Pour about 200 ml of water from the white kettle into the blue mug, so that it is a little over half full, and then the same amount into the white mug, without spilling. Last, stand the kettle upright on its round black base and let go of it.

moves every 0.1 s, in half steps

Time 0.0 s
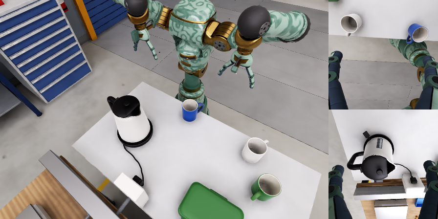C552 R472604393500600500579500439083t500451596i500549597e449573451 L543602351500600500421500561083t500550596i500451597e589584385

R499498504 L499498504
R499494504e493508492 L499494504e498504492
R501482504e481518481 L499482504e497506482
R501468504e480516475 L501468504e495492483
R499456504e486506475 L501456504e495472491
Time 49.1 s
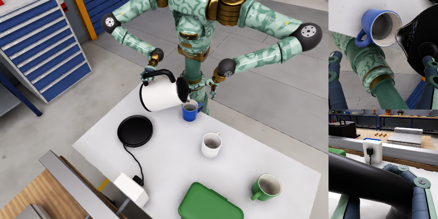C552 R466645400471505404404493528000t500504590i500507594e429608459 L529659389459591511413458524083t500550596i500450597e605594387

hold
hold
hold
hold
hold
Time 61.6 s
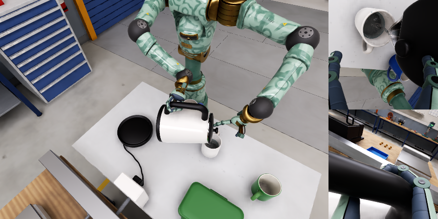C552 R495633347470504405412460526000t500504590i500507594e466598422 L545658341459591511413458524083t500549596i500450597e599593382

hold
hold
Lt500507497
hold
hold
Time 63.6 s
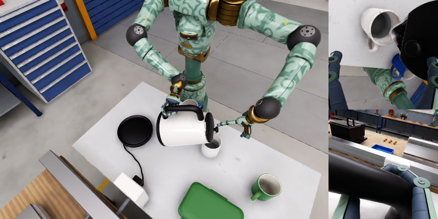C552 R490641349471505404406479527000t500504590i500507594e462605425 L549657339459591511413458524083t500553595i500450597e600593383

R492504507 L513494500t500496502
R497498505
hold
R499494503501500496500
hold
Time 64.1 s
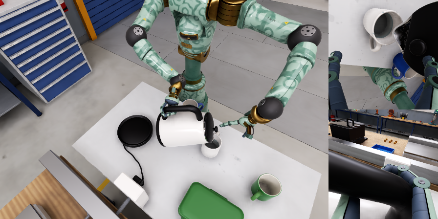C552 R489642349471505404406481527000t500504590i500507594e461606425 L550657339459591511413458524083t500550596i500450597e601593383

hold
hold
hold
hold
hold
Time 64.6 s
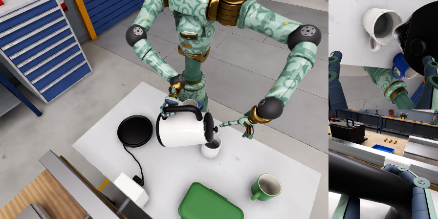C552 R489642349471505404406481528000t500504590i500507594e461606425 L550657339459591511413458524083t500550596i500450597e601593383

hold
hold
hold
hold
hold
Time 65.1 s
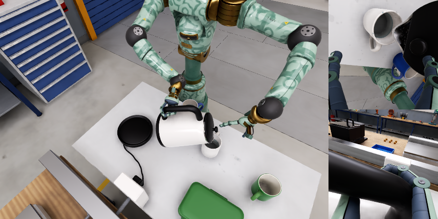C552 R489642349471505404406481527000t500504590i500507594e461606425 L550657339459591511413458524083t500550596i500450597e601593383

hold
hold
hold
hold
hold
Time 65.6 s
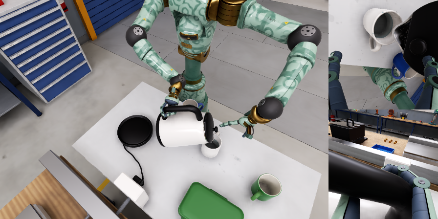C552 R489642349471505404406481527000t500504590i500507594e461606425 L550657339459591511413458524083t500550596i500450597e601593383

hold
hold
hold
hold
hold
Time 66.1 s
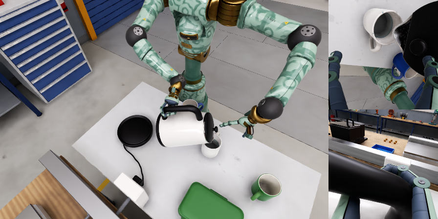C552 R489642349471505404406481527000t500504590i500507594e461606425 L550657339459591511413458524083t500550596i500450597e601593383

hold
hold
hold
hold
hold
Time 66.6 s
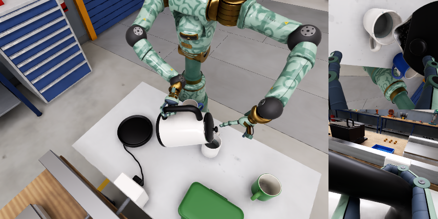C552 R489642349471505404406481527000t500504590i500507594e461606425 L550657339459591511413458524083t500550596i500450597e601593383

hold
hold
hold
hold
hold
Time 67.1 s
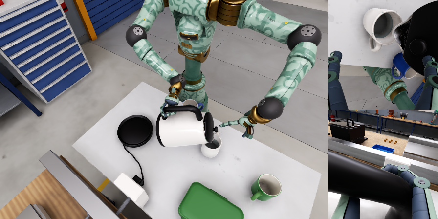C552 R489642349471505404406481527000t500504590i500507594e461606425 L550657339459591511413458524083t500550596i500450597e601593383

hold
hold
hold
hold
hold
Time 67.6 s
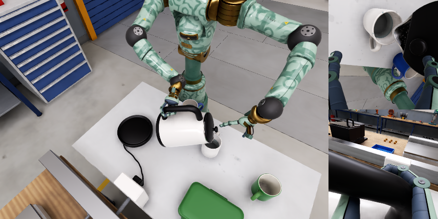C552 R489642349471505404406481527000t500504590i500507594e461606425 L550657339459591511413458524083t500550596i500450597e601593383

hold
hold
hold
hold
hold
